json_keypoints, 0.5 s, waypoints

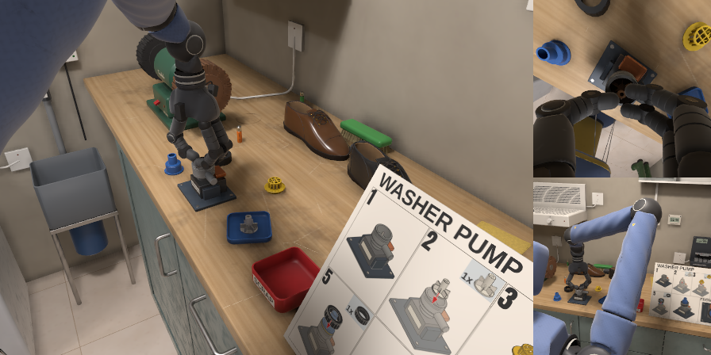R 650 80 87, 0 0 -100, 51 -86 0, 4, tips 0 -16 159, 15 13 161, -15 9 160. Base. Camera 385 -710 559, 40 74 -53, 87 -49 -2
{"arm": {"points": [649.4, 80.3, 207.1, 643.5, 90.6, 87.1, 655.6, 70.0, 87.1], "thumb": [0.0, -15.6, 158.9], "index": [15.2, 13.0, 160.6], "middle": [-15.2, 8.5, 160.2]}, "base": [0.0, 0.0, 0.000]}

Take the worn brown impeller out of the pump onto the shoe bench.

{"arm": {"points": [649.1, 80.3, 215.7, 643.9, 89.1, 95.7, 654.3, 71.5, 95.7], "thumb": [0.0, -11.6, 156.3], "index": [15.2, 8.6, 159.0], "middle": [-15.2, 8.8, 159.1]}}
